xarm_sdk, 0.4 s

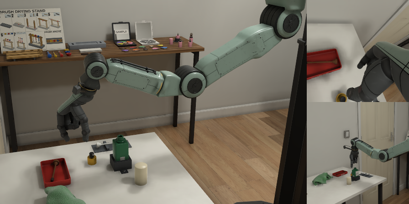R 827 154 85, -14 22 -97, 80 -55 -24, 40, tips 19 15 148, 20 96 149, 7 52 89, -13 48 79. Camera 720 1358 685, -12 -92 -37, -99 12 2
arm.set_servo_cartesian([826.8, 154.1, 85.3, -165.8, -5.4, 53.8])
arm.set_gripper_position(295)
arm.move_thumb(19.4, 15.1, 148.4)
arm.move_index(19.5, 96.2, 149.4)
arm.move_middle(7.5, 52.2, 89.3)
arm.move_ring(-13.4, 48.1, 79.5)

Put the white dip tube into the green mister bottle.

arm.set_servo_cartesian([788.8, 123.5, 92.0, -175.9, 3.9, 32.1])
arm.move_thumb(19.5, 14.5, 148.4)
arm.move_index(19.9, 95.6, 149.5)
arm.move_middle(7.4, 52.3, 89.2)
arm.move_ring(-13.4, 48.1, 79.6)
